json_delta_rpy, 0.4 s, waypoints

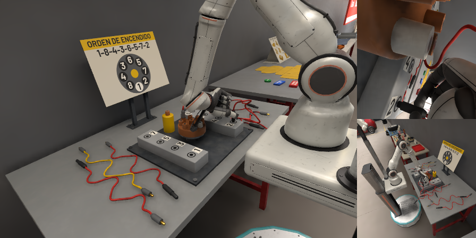R 388 -180 918, -60 -66 -46, 75 -65 -6, 1, tips 25 50 154, 26 80 156, 9 64 88, -15 62 79, -32 60 71. Base. Camera -5 645 1328, 61 -67 -43, -76 -64 -7

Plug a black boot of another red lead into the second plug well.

{"arm": {"position": {"x": -3.0, "y": -2.1, "z": -13.5}, "rotation": {"roll": 0.1, "pitch": 0.4, "yaw": 0.1}, "grip": 0.00, "thumb": {"thumb_x": 3.7, "thumb_y": 27.2, "thumb_z": -14.3}, "index": {"index_x": 6.0, "index_y": -26.0, "index_z": -17.0}, "middle": {"middle_x": 0.0, "middle_y": 0.0, "middle_z": 1.0}, "ring": {"ring_x": 0.0, "ring_y": -1.0, "ring_z": 0.0}, "little": {"little_x": 0.5, "little_y": -0.2, "little_z": -0.6}}}
